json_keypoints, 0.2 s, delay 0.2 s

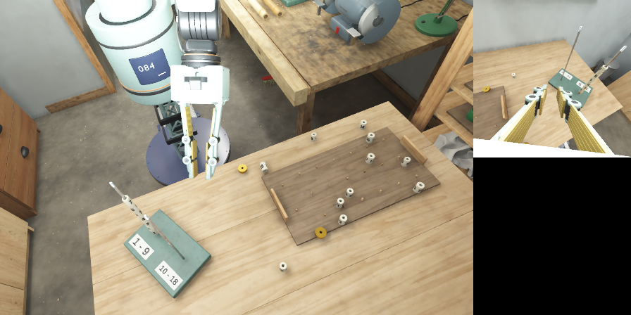R 676 41 214, 58 -34 -74, -49 -87 1, 28. Camera 1100 46 805, -57 12 -81, 36 93 -12
{"arm": {"points": [605.9, 81.9, 302.3, 687.6, 61.8, 213.3, 663.9, 20.0, 214.0]}}

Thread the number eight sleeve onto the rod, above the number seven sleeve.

{"arm": {"points": [596.6, 156.0, 281.9, 680.3, 162.1, 192.7, 669.7, 115.2, 192.6]}}
